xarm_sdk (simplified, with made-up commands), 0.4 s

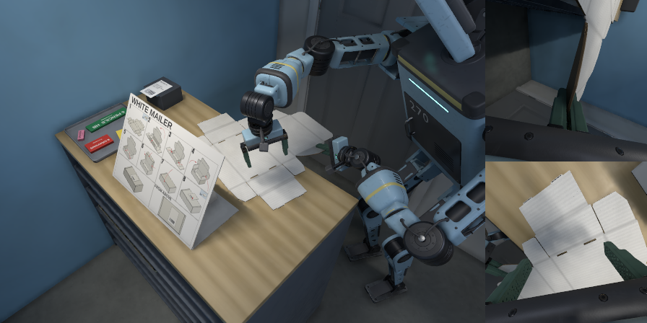R 610 -67 114, -18 -2 -98, 98 1 -18, 110. L 369 -165 7, 28 -86 -41, 11 -40 91, 2. Base. Camera 864 635 836, -17 -69 -71, -97 26 -2
right.set_servo_cartesian([609.7, -67.2, 114.0, -169.7, 1.2, 91.0])
right.set_gripper_position(850)
left.set_servo_cartesian([368.5, -165.2, 7.3, 114.5, -0.9, 17.8])
left.set_gripper_position(19)
base.move(0.0, 0.0, 0.0)

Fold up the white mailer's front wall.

right.set_servo_cartesian([610.1, -68.0, 114.0, -169.9, 1.0, 91.0])
left.set_servo_cartesian([342.8, -100.8, 6.8, 115.1, -0.4, 13.6])
left.set_gripper_position(0)
base.move(0.0, -0.2, 0.0)
